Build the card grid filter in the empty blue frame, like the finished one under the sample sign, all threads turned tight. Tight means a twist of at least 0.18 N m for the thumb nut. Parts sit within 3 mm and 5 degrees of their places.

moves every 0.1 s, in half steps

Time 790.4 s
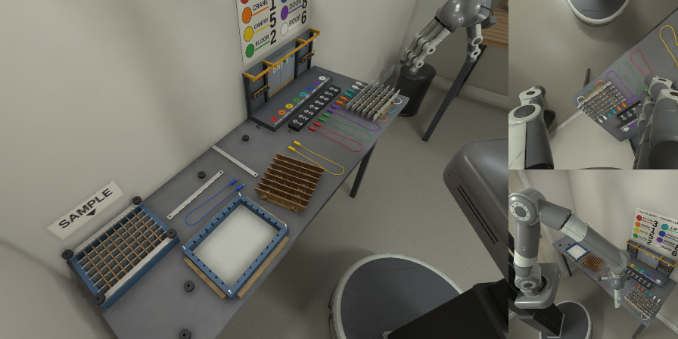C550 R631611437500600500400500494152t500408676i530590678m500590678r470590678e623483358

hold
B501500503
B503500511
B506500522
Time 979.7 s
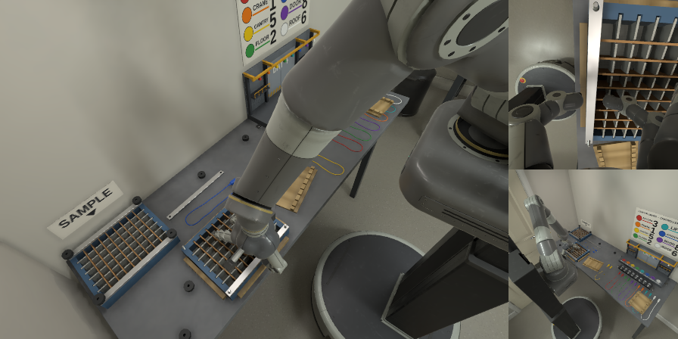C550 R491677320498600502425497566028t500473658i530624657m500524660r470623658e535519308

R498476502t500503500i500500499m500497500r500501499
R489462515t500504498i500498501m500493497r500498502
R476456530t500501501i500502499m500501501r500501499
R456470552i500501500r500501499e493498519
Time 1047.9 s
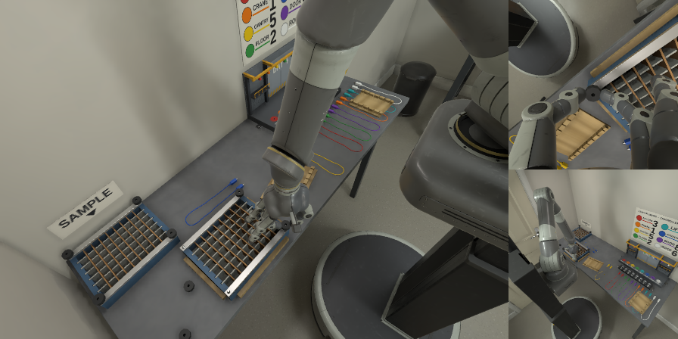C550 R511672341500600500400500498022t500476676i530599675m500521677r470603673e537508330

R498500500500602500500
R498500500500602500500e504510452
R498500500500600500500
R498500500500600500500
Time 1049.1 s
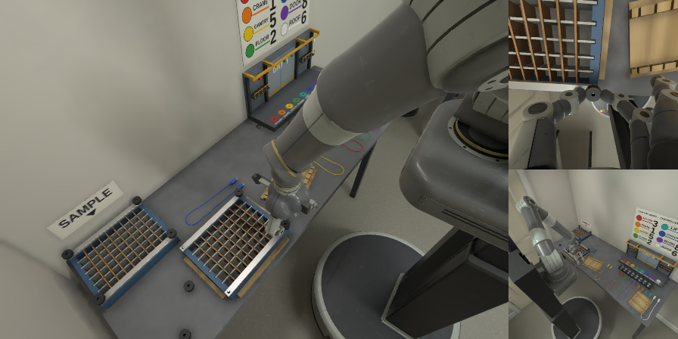C550 R511672341500600500573500569022t500476676i530599675m500521677r470603673e541519298

R502500500500600500500
R502500500500594500500
R502500500500558500500
hold
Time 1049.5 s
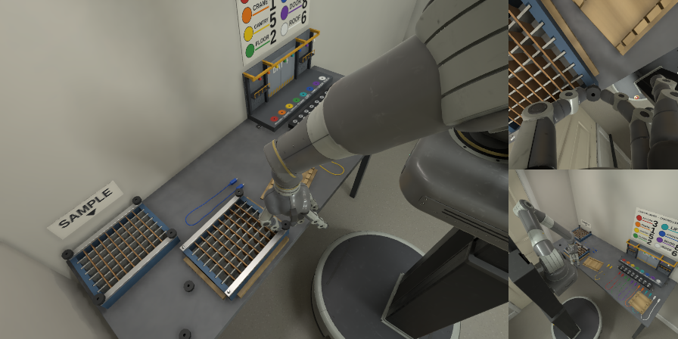C550 R511672341500600500598500520022t500476676i530599675m500521677r470603673e542523291

hold
hold
R500498502500496500500t500508497m500489496r500503498
R500496504500490500500t500501500m500499500r500501500
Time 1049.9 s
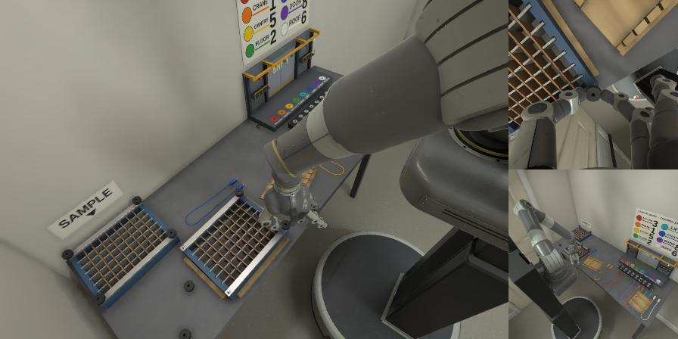C550 R511672341500600500597500522022t500476676i530599675m500522677r470603674e542523291

R500496504500472500500t500498500m500501500
R500498502500452500500t500497500m500502500e497490514
R500498502500428500500t500497500m500503500
R500498500500408500500i500502499
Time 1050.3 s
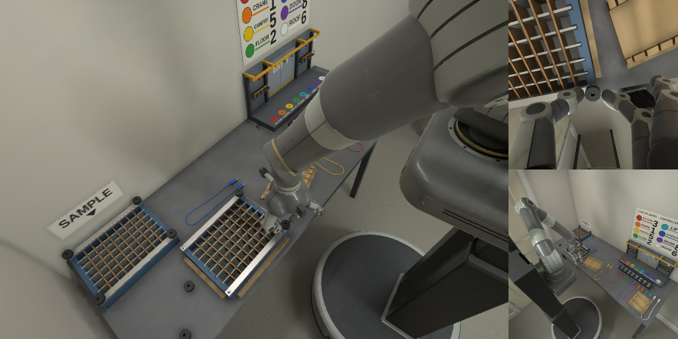C550 R511671341500600500578500563029t500473676i530599675m500525678r470603673e542520295

R500500502500400500500t500498500i500509495r500507496e493476537
R500500502500400500500i500514491r500514491
R498500500500398500500i500518488m500501500r500516488
R498500500500396500500i500516488r500513490e491478545
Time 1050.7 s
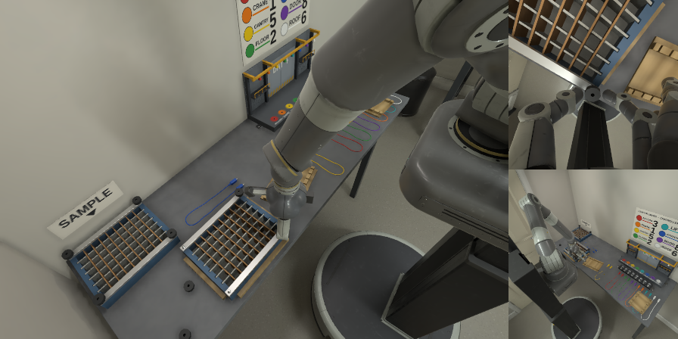C550 R511671341500600500509500600031t500471676i530615665m500526678r470616665e540515304

R500498500500394500500i500512491m500501500r500509492
R500498500500396500500i500507494r500508493
R500500500498396500500r500505496e492484551
R500500500498394500500i500502498r500505496
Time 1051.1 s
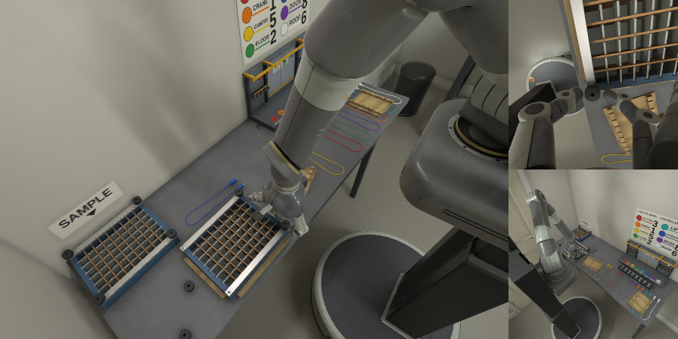C550 R511671341500600500433500574032t500471676i530624658m500527678r470623659e538511316

R500500500500396500500
R500500500500396500500
R500500500500396500500
R500500500500396500500
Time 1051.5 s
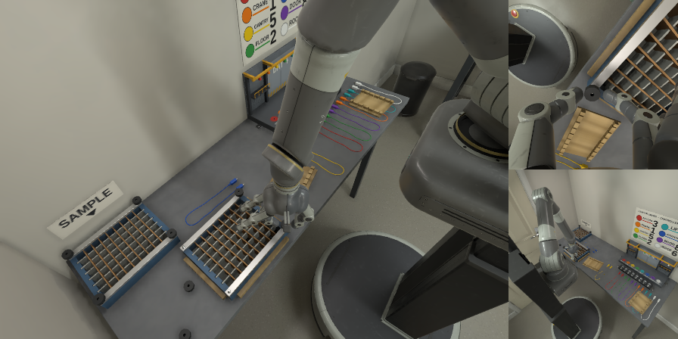C550 R510671341499600500400499500032t500471676i530624657m500527678r470623658e537508327

R500500498500396500500r500502498
R502498498500396500500
R502498500500396500500
R502500500500396500500
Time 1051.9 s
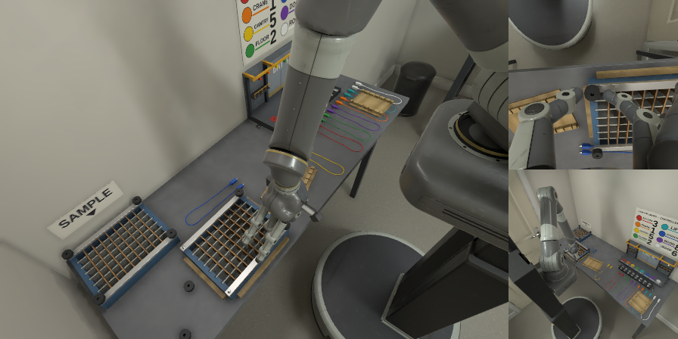C550 R511671341500600500433499426032t500471676i530624657m500527678r470623659e537507335

R500502500500396500500
R502500500502396500500
R502500500502396500500
R502500502500396500500
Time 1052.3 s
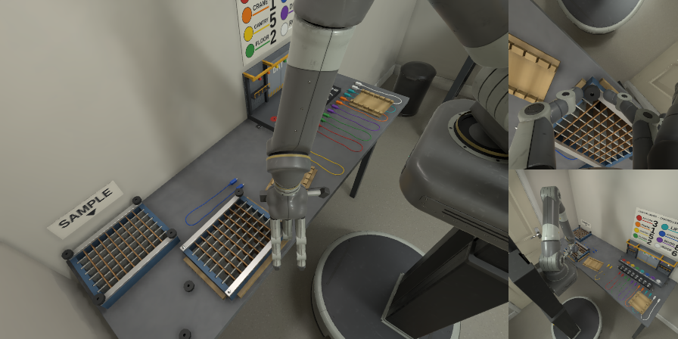C550 R511671340500600500510500400032t500471676i530624657m500527678r470623659e536507341

R502500502500398500500e500500520
R500500502500398500500
R500500500500396500500
R502500500500398500500
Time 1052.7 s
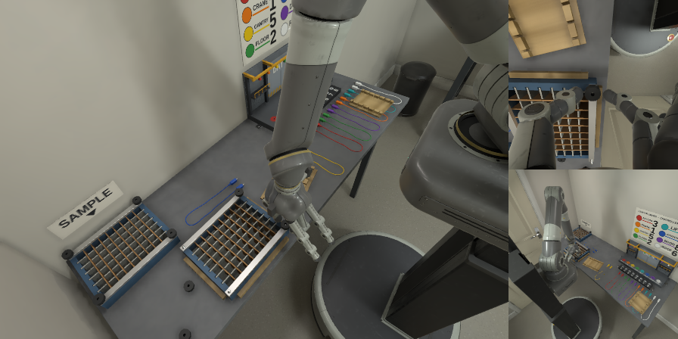C550 R511671341500600500579500439032t500471676i530624657m500527678r470623659e536507346

R502500502500434500500
R500500500500476500500
hold
hold
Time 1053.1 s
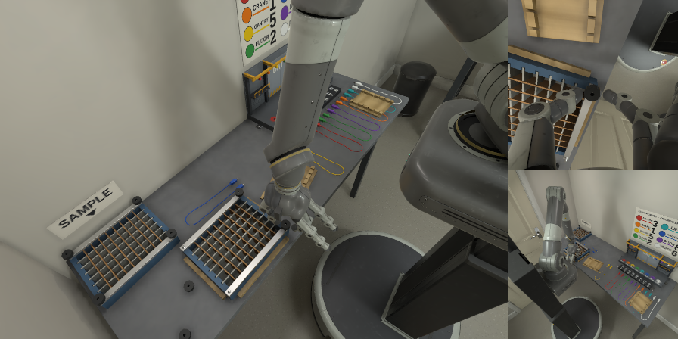C550 R511671341500600500590500457032t500471676i530624657m500527678r470623659e536507349

Rt500503500m500498500r500502498
Rt500506500m500495500
hold
Rt500501500m500495500
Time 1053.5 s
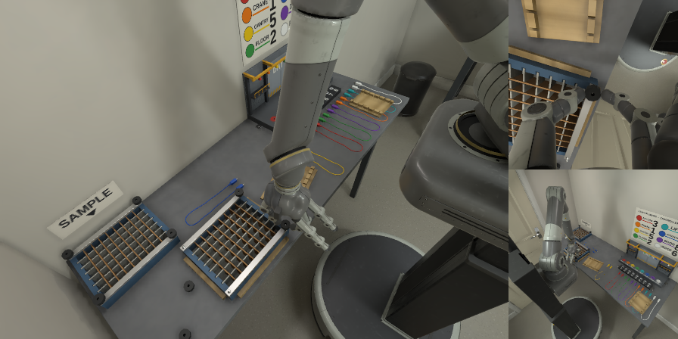C550 R511671341500600500590500456025t500474677i530624657m500523678r470622660e536507349

Rt500503499m500497499
Rt500509497i500494505m500488496r500499500
Rt500515494i500493506m500481492r500495504
Rt500516494i500492506m500480492r500493506
R500498500500502500500t500517494i500492506m500479492r500494505
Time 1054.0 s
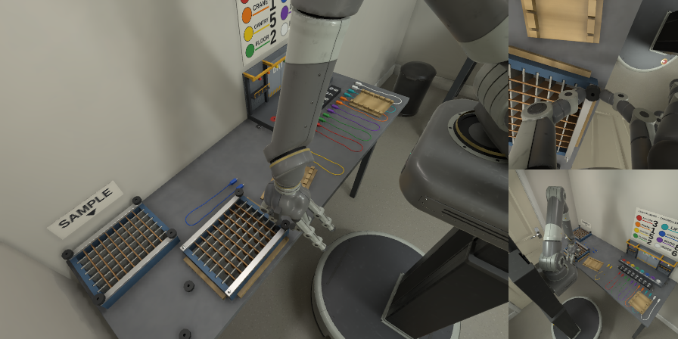C550 R511671341500600500590500456021t500476676i530618662m500521677r470615666e536507349

R502498500500536500500i500492506r500495503
R502498500500578500500i500492505r500495503
R500498498500598500500i500492505m500478491
R500500500500602500500i500492505e502500470
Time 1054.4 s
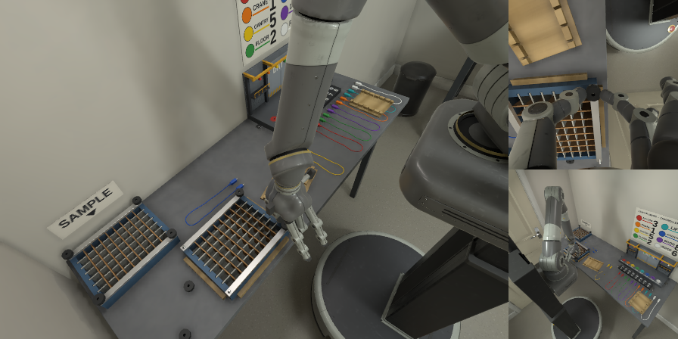C550 R511671341500600500557500418021t500477675i530608669m500521677r470604673e536507345

R498498500500602500500t500515495i500492505r500504497
R498498500500602500500i500492505r500505497
R498500500500602500500i500493504
R498500500500602500500
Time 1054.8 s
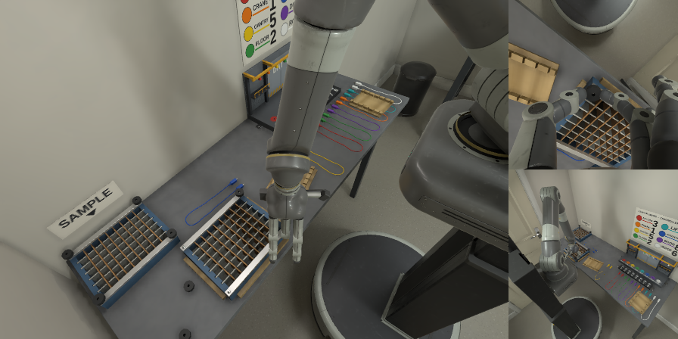C550 R511671341500600500480500402021t500477676i530599675m500521677r470605672e536507339

R498498500500600500500t500514495m500479492
R498498500500600500500
R498500500500602500500e500502470
R500500502500602500500i500499500m500480492
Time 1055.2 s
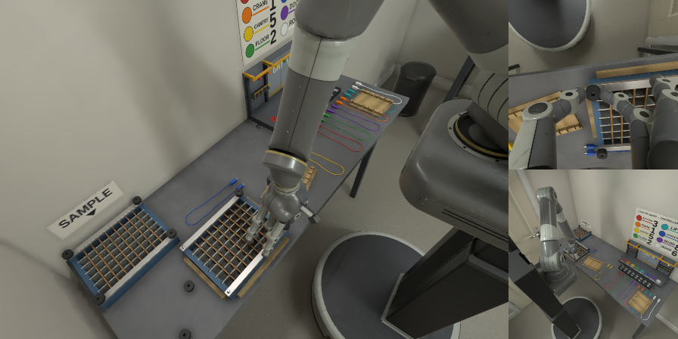C550 R511671341500600500416500446021t500477676i530597676m500521677r470608670e536507333

R498498502500600500500t500513495e501504466
R498498502500600500500i500499500
R500500500500602502500i500498500e505506460
R500500500500602502500
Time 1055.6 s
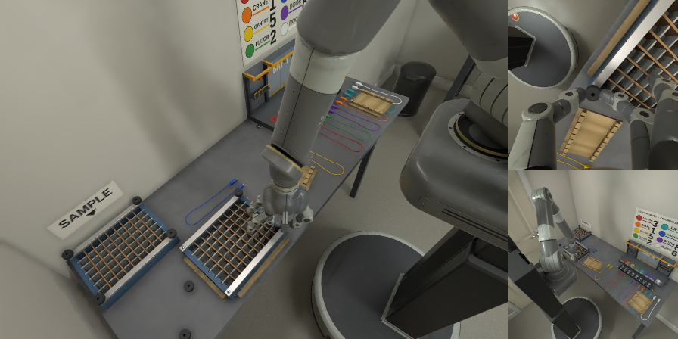C550 R510672341500600500403500524021t500477676i530595676m500521677r470608670e537508325

R500498500500600500500
R500500502500600500500
R502500502500600500500e506516447
R502498502500602500500
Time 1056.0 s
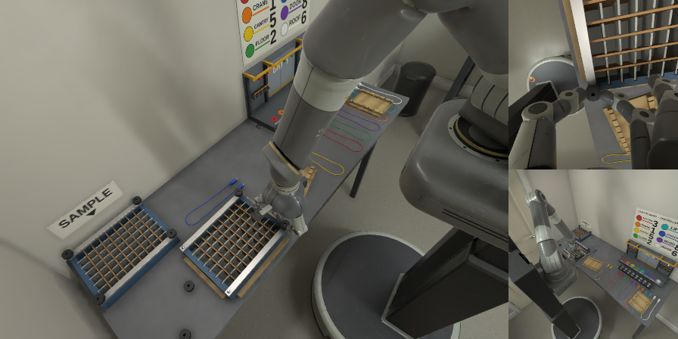C550 R511672341500600500449500586021t500476676i530594676m500521677r470608670e538512314

R502498500500602500500
R502500500500600500500t500514495m500479492
R502500502500602500500e508522449
R502498500500602500500
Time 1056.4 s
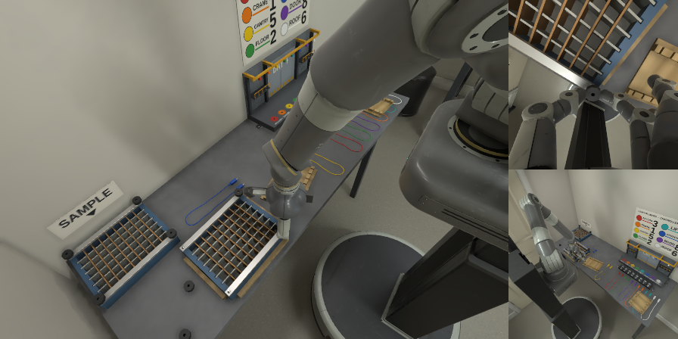C550 R511672341500600499527501596021t500476676i530594676m500521677r470608670e540516303

R502498500500602500500
R502500500500602500500
R502500500500600500500
R502498498502596500500m500481492e513526457
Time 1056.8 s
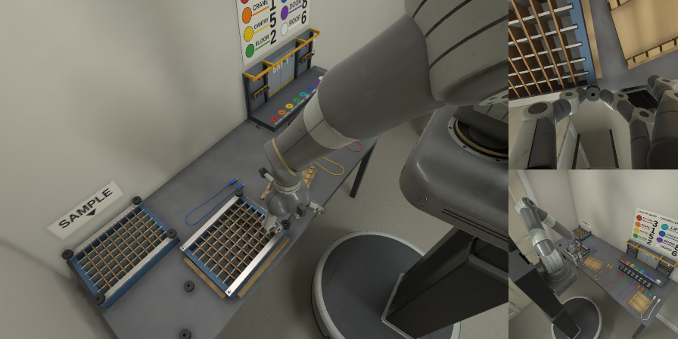C550 R511672341500600499588501548021t500476676i530594676m500521677r470608670e541521295

R500498498502566500500
R500500500500526500500
hold
R500498502500500500500
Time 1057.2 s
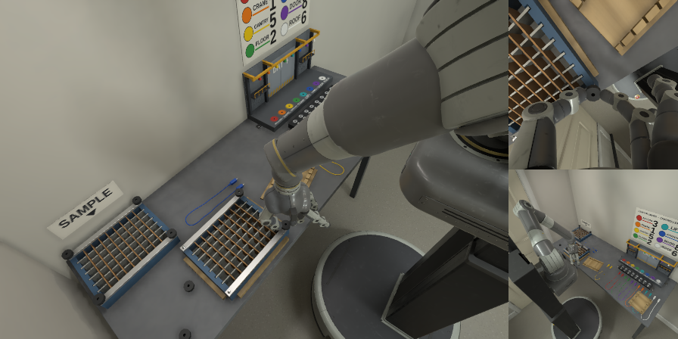C550 R511672341500600500598500519021t500477676i530594676m500521677r470608670e542524291

hold
Rt500512496m500482493
R500498502500496500500t500506498m500492497
R502498502500492500500t500499500m500501500
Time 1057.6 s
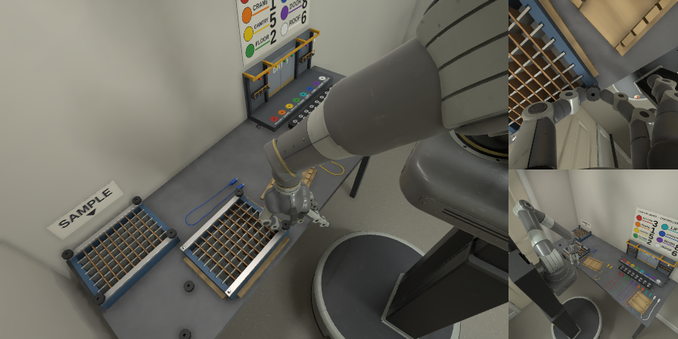C550 R511672341500600500598500521021t500476676i530594676m500521678r470608670e542523291

R502500502500478500500t500498500m500502500
R502500502500458500500t500497500m500503500
R500500502500434500500t500497500m500503500
R500500502500412500500i500504498r500502499
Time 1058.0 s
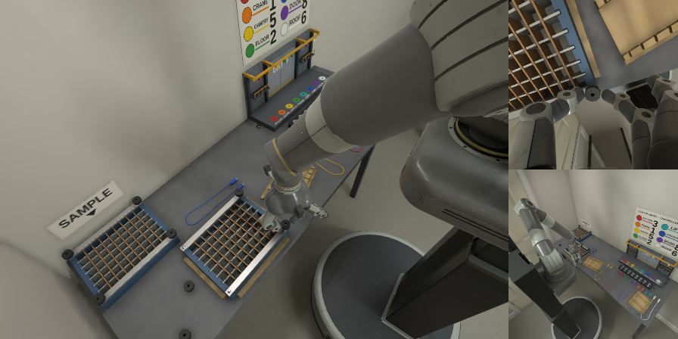C550 R511672342500600500586500551028t500473676i530594676m500524678r470608670e541521295

R500500500500402500500e494480533
R500498500500400500500i500512494m500501500r500507495
R500498500500400500500t500499500i500518490m500501500r500511492
R498498500500398500500i500518489m500501500
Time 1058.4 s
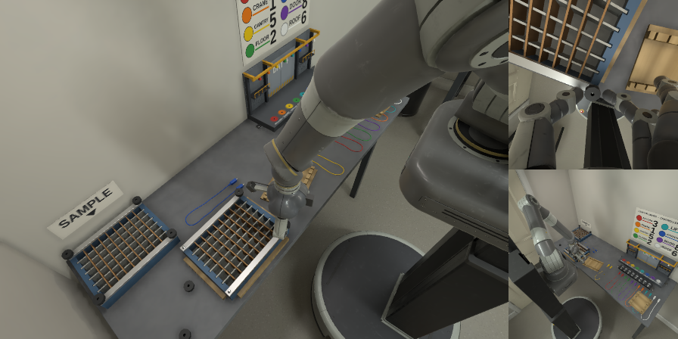C550 R511672342500600500526500597031t500471676i530605670m500526678r470613667e540516303

R498500502500396500500i500513491r500509492
R500500500500396500500i500510493r500505496e492482547
R500500500500394500500i500507495r500505496
R500500500500396500500i500506495r500508493
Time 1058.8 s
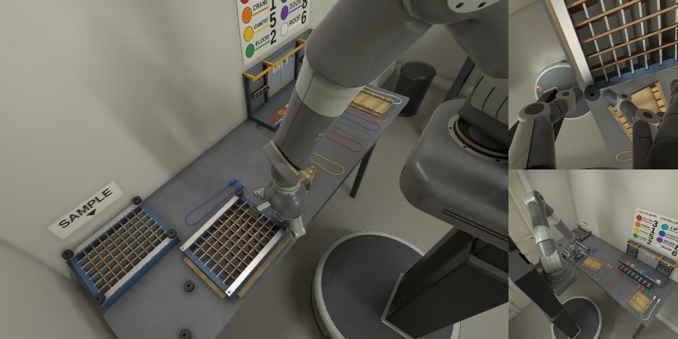C550 R511672342500600500446500584032t500471676i530621660m500526678r470619662e538511314

R498498500500396500500r500505496
R500500500500396500500r500503497
R500500498500396500500
R502500500500396498500
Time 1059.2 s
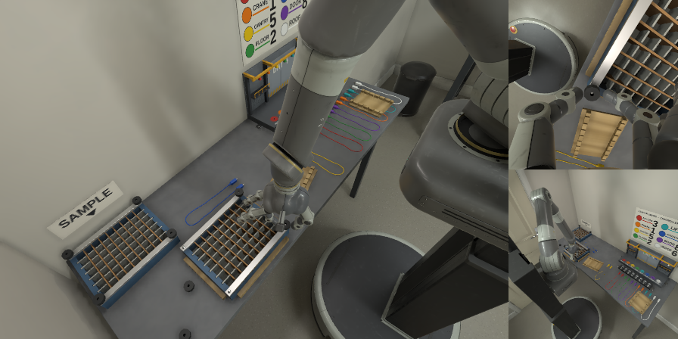C550 R510672341499600500402499517032t500471676i530624657m500526678r470624658e537508326

R502500500500396498500e498496530
R500500498500398500500
R502498498500398500500
R502498500500396500500
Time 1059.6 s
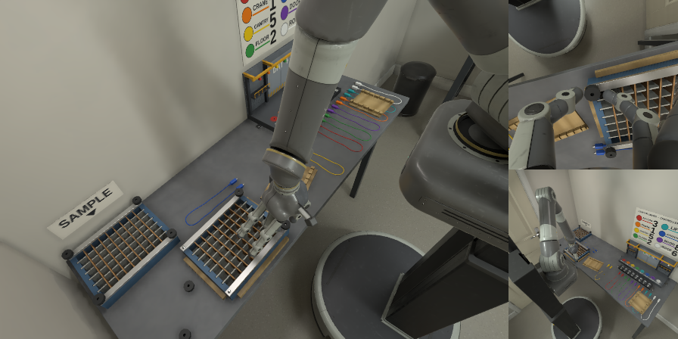C550 R511671341500600500420500440032t500471676i530624657m500526678r470624657e537507334

R502500500500396500500
R500502500500398500500
R502500500500398500500
R502500502500396500500
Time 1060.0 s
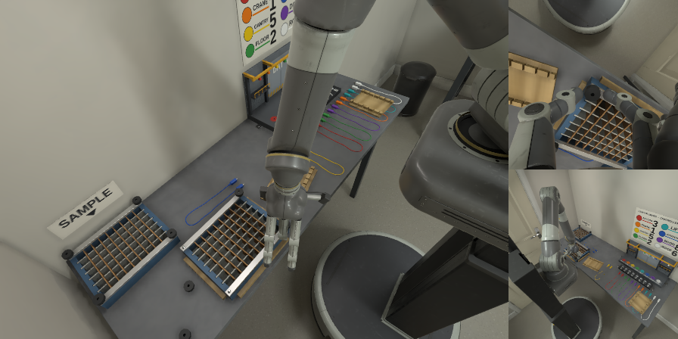C550 R511672341500600500490500400032t500471676i530624657m500526678r470624657e536507340

R502500502500396500500
R500500502500396500500e499500516
R500500500500398500500
R502500500500396500500
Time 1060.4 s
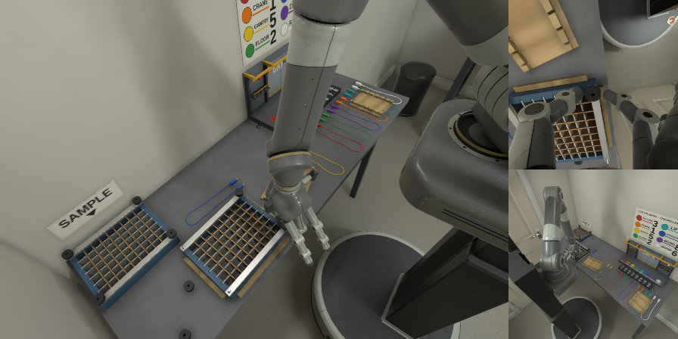C550 R511672341500600500566500425032t500471676i530624657m500526678r470624657e536507345

R502500502500420500500
R500500502500466500500
hold
hold
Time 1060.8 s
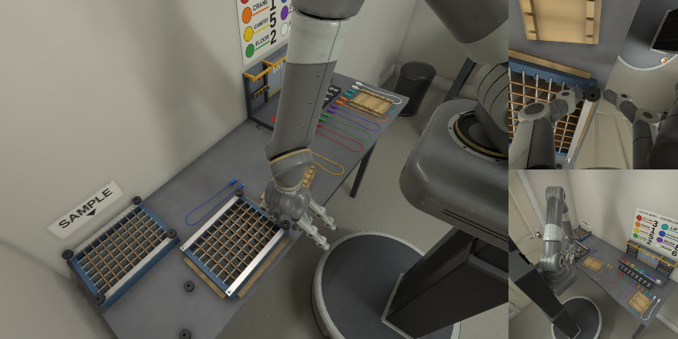C550 R511672341500600500589500454032t500471676i530624657m500526678r470624657e536507348

hold
Rt500506500m500495500
hold
Rt500506500
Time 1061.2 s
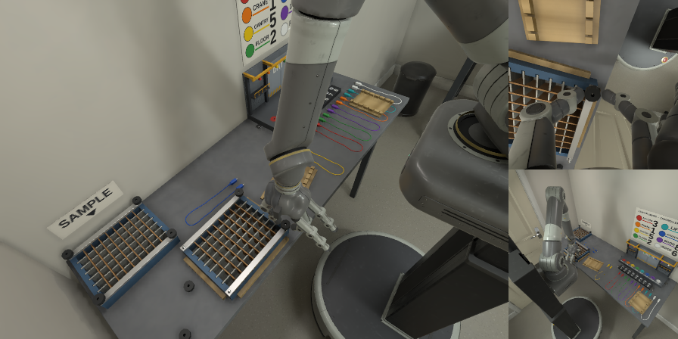C550 R511672341500600500589500454026t500474676i530624657m500523678r470624657e536507348

Rt500502499
Rt500507497i500497503m500491497r500496503
Rt500512495i500494505m500482493r500493506
Rt500515494i500492506m500479491r500492506
Ri500492506r500492506
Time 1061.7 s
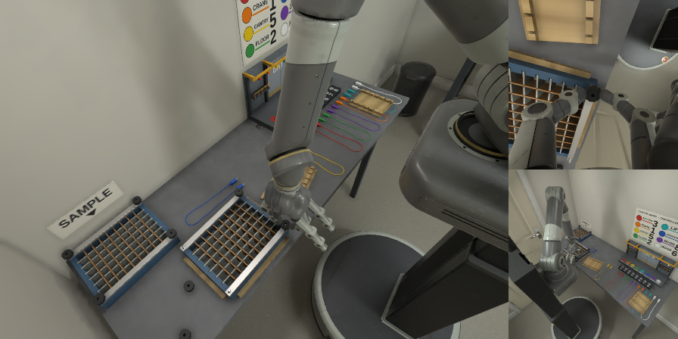C550 R511672341500600500588500453021t500476675i530619661m500521677r470619662e536507348

R502498500500522500500t500515495i500492506m500479492r500492506
R500498498500566500500i500492505r500492505
R500498498500594500500i500492505r500492505
R500498498500602500500i500492505r500492505
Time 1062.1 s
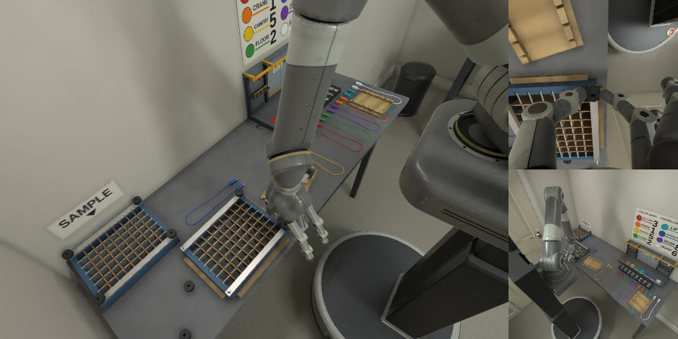C550 R511672341500600500560500420021t500477675i530609668m500521677r470609668e536507345

R498498500500602500500i500493504m500478491r500492505
R498498500500602500500i500493504r500492505
R498500500500602500500i500493504r500491504
R498500500500600500500
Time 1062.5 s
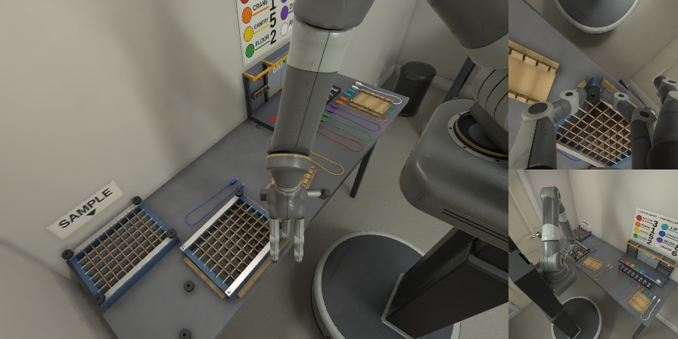C550 R511672341500600500484500401021t500477675i530601673m500521677r470599674e536507340

R498498500500600500500i500494503r500495502e500500472
R498498502500602500500
R500500502500600500500
R500498502500600500500e504504470
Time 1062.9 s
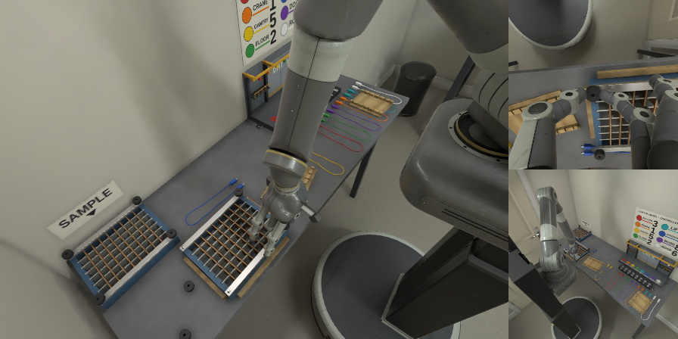C550 R511672341500600500418500442021t500477675i530596675m500521677r470595676e536507334

R500498502500602500500
R500500502500600500500e503506462
R500498502500600500500
R500498502500602500500
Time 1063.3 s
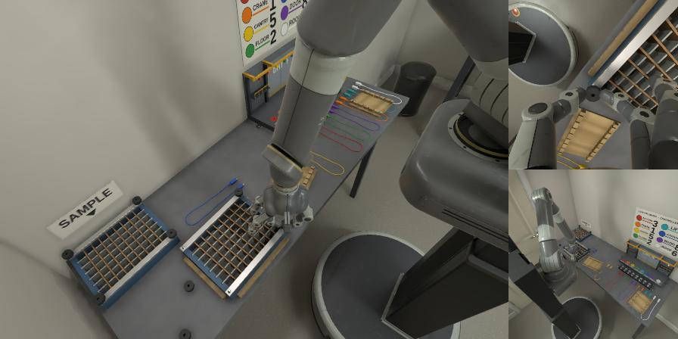C550 R511672341500600500402500519020t500477675i530596676m500521677r470594676e537509325

R500500502500600500500e504510454
R500500502500600502500
R502498502500600502500e508514447
R502498502500600500500
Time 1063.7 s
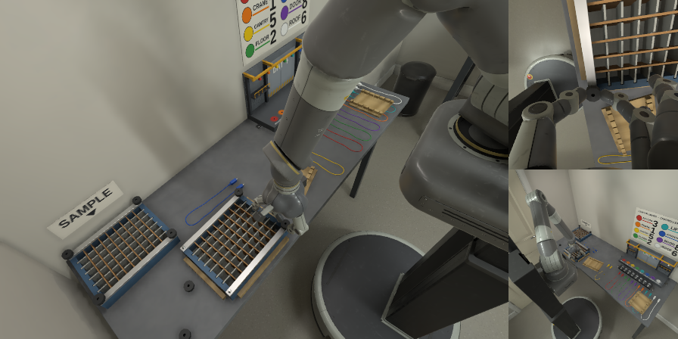C550 R511672342500600500445500584020t500477676i530596676m500521677r470594676e538512314

R502500500500600500500
R502500500500602500500
R502498500500602500500
R502498500500600500500
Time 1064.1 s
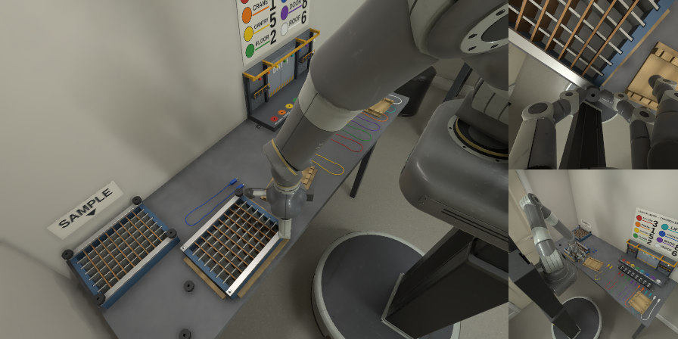C550 R511672342500600500522501598020t500477676i530596676m500521677r470594676e540516304

R502500500500600500500e510524453
R502500500500602500500
R502498500500602500500
R500500500500602500500
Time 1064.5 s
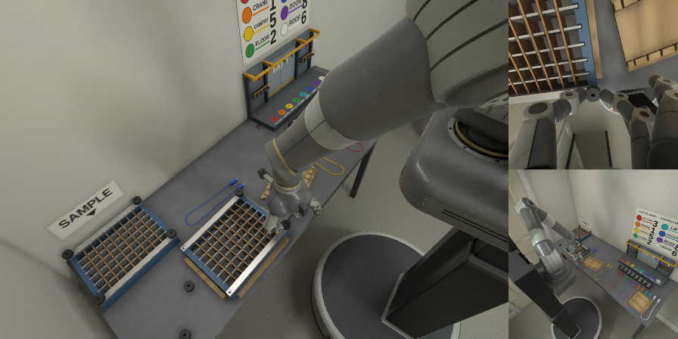C550 R511672341499600499585501553020t500477676i530596676m500521677r470594676e542521294

R500498500500578500500e508522467
R500498500500536500500
hold
hold
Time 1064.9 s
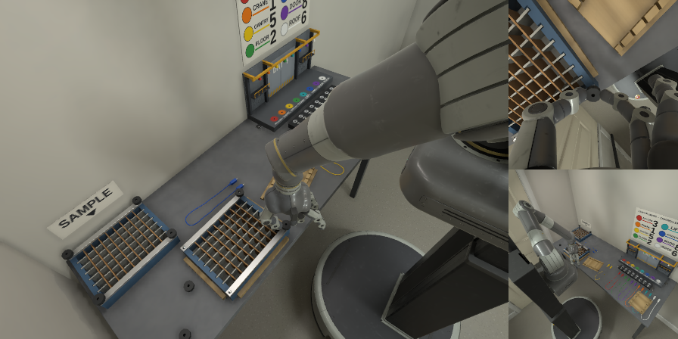C550 R511672341499600500598501519020t500477675i530596676m500521677r470594676e542524290

R500498500500494500500t500510496m500484494
R502498500500488500500t500504499m500494498
R502498500500472500500t500499500m500501500
R502500500502452500500t500498500m500502500
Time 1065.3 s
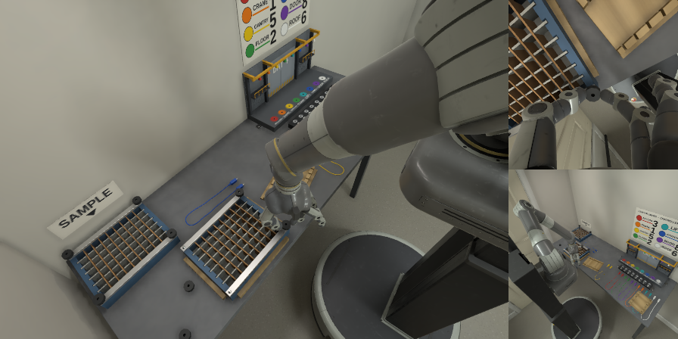C550 R511672341499600500595501530023t500476676i530596676m500522678r470594676e542523291

R502500500502428500500t500497500m500503500
R500500500500408500500t500497500m500503500
R500500502500400500500
R500498502500398500500
